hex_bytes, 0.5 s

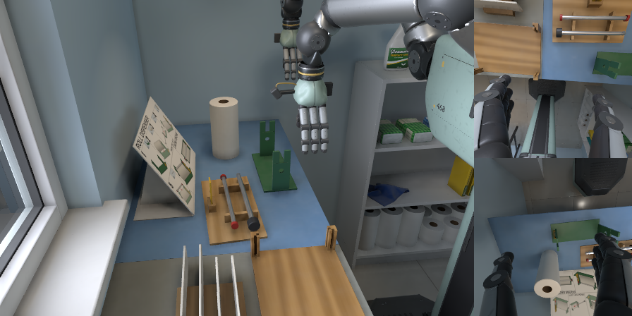R 181 378 1344, 0 100 0, 9 0 -100, 126, tips 0 -75 145, 23 74 147, 0 74 147, -23 74 147. L 166 406 851, 0 100 0, -9 0 100, 126, tips 0 76 145, 23 -74 147, 0 -74 147, -23 -74 147. Base. Camera 732, -1 48 87, 100 3 0

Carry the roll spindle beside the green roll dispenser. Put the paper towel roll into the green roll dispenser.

8208097F18008008000008008008008008008008008008008008008007E07F77EF8008008000008008008008008008008008008008008008009367857C7
